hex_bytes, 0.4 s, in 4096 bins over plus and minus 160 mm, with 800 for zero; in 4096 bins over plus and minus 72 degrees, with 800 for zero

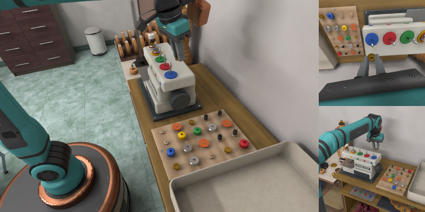R 40 290 553, 18 98 8, -45 1 89, 18. Camera 530, -5 67 74, 100 8 0

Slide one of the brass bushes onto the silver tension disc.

7B4CAD71981577A83AFF5
